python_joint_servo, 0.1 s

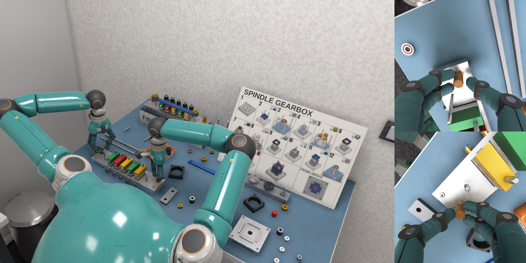R joints 136 27 -84 99 108 -80 51, 368 111 57, 0 1 -100, 66 75 1, 10, tips 0 -16 145, 12 13 146, -12 10 146. L joints 106 117 -75 127 -73 84 13, 366 394 56, 0 -1 -100, 93 -38 0, 16, tips 0 17 145, 12 -16 147, -12 -16 146. Torso joints 378. Base. Camera -378 -455 1014, 69 38 -62, 53 -85 7
right.servo_j([2.371, 0.463, -1.463, 1.732, 1.888, -1.401, 0.893])
right.gripper.move(0.010)
right.move_thumb(0.000, -0.016, 0.145)
right.move_index(0.012, 0.013, 0.146)
right.move_middle(-0.012, 0.010, 0.146)
left.servo_j([1.851, 2.042, -1.316, 2.222, -1.270, 1.458, 0.228])
left.gripper.move(0.016)
left.move_thumb(0.000, 0.017, 0.145)
left.move_index(0.012, -0.016, 0.147)
left.move_middle(-0.012, -0.016, 0.146)
torso.move(0.378)
base.move(0.000, 0.000, 0.000)

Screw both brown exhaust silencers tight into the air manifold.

right.servo_j([2.327, 0.456, -1.414, 1.733, 1.846, -1.449, 0.418])
right.gripper.move(0.007)
right.move_index(0.012, 0.009, 0.146)
right.move_middle(-0.012, 0.006, 0.146)
left.servo_j([1.814, 2.044, -1.283, 2.221, -1.269, 1.456, 0.730])
left.gripper.move(0.007)
left.move_thumb(0.000, 0.012, 0.145)
left.move_index(0.012, -0.010, 0.147)
left.move_middle(-0.012, -0.011, 0.146)
